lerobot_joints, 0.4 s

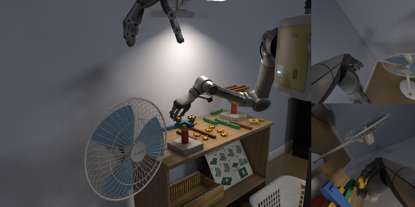R joints -8 32 -5 129 23 -64 -25, 514 -379 208, 36 -31 -88, 77 64 9, 29, tips 15 28 134, 25 73 135, 7 73 135, -11 46 60. L joints -49 136 71 116 92 -63 63, 599 269 630, 0 0 -100, -100 0 0, 104, tips 9 10 133, 25 -112 135, 6 -113 135, -11 -113 131. Torso joints 888. Base. Camera 586 893 629, 3 -97 -26, -100 -2 -5
{"right_j1.pos": -8.1, "right_j2.pos": 31.9, "right_j3.pos": -4.7, "right_j4.pos": 129.2, "right_j5.pos": 23.5, "right_j6.pos": -64.5, "right_j7.pos": -25.2, "right_grip.pos": 28, "right_thumb_x.pos": 14.8, "right_thumb_y.pos": 27.8, "right_thumb_z.pos": 134.0, "right_index_x.pos": 25.4, "right_index_y.pos": 73.2, "right_index_z.pos": 135.3, "right_middle_x.pos": 6.7, "right_middle_y.pos": 73.3, "right_middle_z.pos": 134.9, "right_ring_x.pos": -10.8, "right_ring_y.pos": 46.2, "right_ring_z.pos": 60.1, "left_j1.pos": -49.2, "left_j2.pos": 136.4, "left_j3.pos": 70.6, "left_j4.pos": 115.7, "left_j5.pos": 92.0, "left_j6.pos": -62.9, "left_j7.pos": 63.1, "left_grip.pos": 100, "left_thumb_x.pos": 8.8, "left_thumb_y.pos": 9.9, "left_thumb_z.pos": 133.1, "left_index_x.pos": 24.9, "left_index_y.pos": -112.5, "left_index_z.pos": 134.8, "left_middle_x.pos": 6.5, "left_middle_y.pos": -112.6, "left_middle_z.pos": 135.3, "left_ring_x.pos": -11.3, "left_ring_y.pos": -113.3, "left_ring_z.pos": 131.3, "t1.pos": 887.8, "forward.pos": 0.0, "left.pos": 0.0, "turn_left.pos": 0.0}

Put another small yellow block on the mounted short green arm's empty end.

{"right_j1.pos": -7.6, "right_j2.pos": 31.5, "right_j3.pos": -5.7, "right_j4.pos": 128.1, "right_j5.pos": 22.1, "right_j6.pos": -64.6, "right_j7.pos": -25.3, "right_grip.pos": 13, "right_thumb_x.pos": 13.8, "right_thumb_y.pos": 42.8, "right_thumb_z.pos": 130.0, "right_index_x.pos": 24.5, "right_index_y.pos": 64.8, "right_index_z.pos": 133.4, "right_middle_x.pos": 6.4, "right_middle_y.pos": 67.3, "right_middle_z.pos": 132.8, "right_ring_x.pos": -10.8, "right_ring_y.pos": 45.5, "right_ring_z.pos": 60.7, "left_j1.pos": -49.3, "left_j2.pos": 136.4, "left_j3.pos": 70.6, "left_j4.pos": 115.7, "left_j5.pos": 92.0, "left_j6.pos": -62.9, "left_j7.pos": 63.1, "left_grip.pos": 100, "left_thumb_x.pos": 8.8, "left_thumb_y.pos": 9.9, "left_thumb_z.pos": 133.1, "left_index_x.pos": 24.9, "left_index_y.pos": -112.5, "left_index_z.pos": 134.8, "left_middle_x.pos": 6.5, "left_middle_y.pos": -112.6, "left_middle_z.pos": 135.3, "left_ring_x.pos": -11.3, "left_ring_y.pos": -113.3, "left_ring_z.pos": 131.3, "t1.pos": 887.8, "forward.pos": 0.0, "left.pos": -0.1, "turn_left.pos": 0.0}
